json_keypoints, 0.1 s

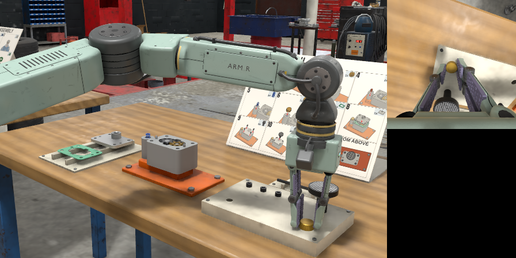R 830 -127 50, -1 -1 -100, -65 76 0, 24. Base. Camera 334 -716 420, 40 87 -28, 91 -41 1
{"arm": {"points": [830.3, -125.6, 170.5, 843.8, -143.2, 50.5, 815.5, -109.9, 50.4]}, "base": [0.0, 0.0, 0.000]}

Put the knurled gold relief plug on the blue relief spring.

{"arm": {"points": [830.0, -125.1, 176.1, 840.7, -139.5, 56.1, 818.1, -112.7, 56.0]}}
